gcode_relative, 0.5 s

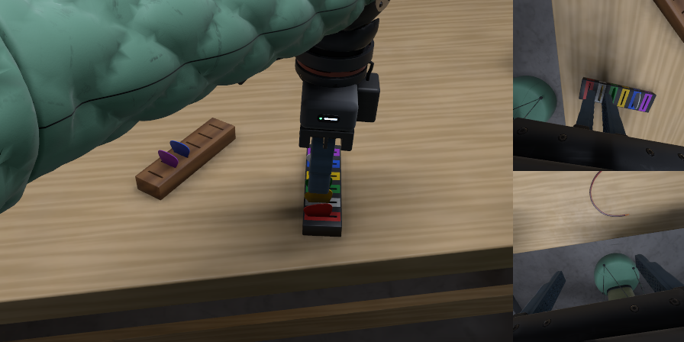R 638 71 217, 0 0 -100, 0 -100 0, 110. L 728 383 57, 2 5 -100, 96 -29 0, 13. Camera 249 529 463, 77 -13 -63, -19 -98 -3

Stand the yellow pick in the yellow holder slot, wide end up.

T1 G91 G1 X0.0 Y0.1 Z0.0
T2 G91 G1 X3.4 Y-0.6 Z-8.3 A-0.9 B0.2 C0.1 S13.0
